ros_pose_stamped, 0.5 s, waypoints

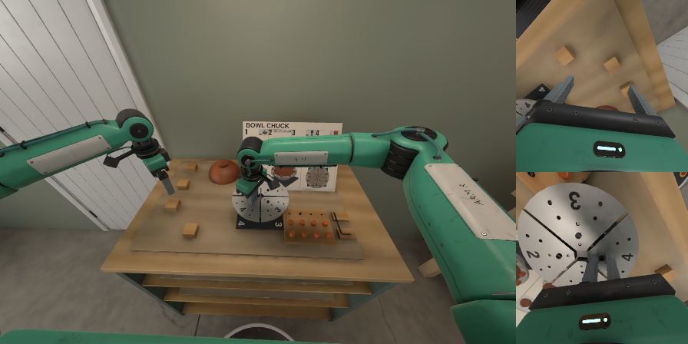R 539 38 113, 0 1 -100, -85 53 0, 16. L 546 342 186, -1 0 -100, 70 71 0, 104. Base. Camera 140 5 604, 75 3 -66, 3 -100 0
right_pose: {position: {x: 0.5392, y: 0.0380, z: 0.1132}, orientation: {x: -0.482, y: 0.876, z: 0.003, w: 0.001}}
right_gripper: {position: 0.0157}
left_pose: {position: {x: 0.5457, y: 0.3419, z: 0.1864}, orientation: {x: -0.378, y: -0.926, z: 0.000, w: 0.003}}
left_gripper: {position: 0.1043}
base: {forward: 0.0000, left: 0.0000, turn_left: 0.000}

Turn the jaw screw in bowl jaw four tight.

right_pose: {position: {x: 0.5394, y: 0.0379, z: 0.1130}, orientation: {x: -0.564, y: 0.825, z: 0.002, w: 0.003}}
left_pose: {position: {x: 0.5457, y: 0.3419, z: 0.1863}, orientation: {x: -0.382, y: -0.924, z: 0.001, w: 0.003}}
base: {forward: 0.0002, left: -0.0003, turn_left: 0.000}
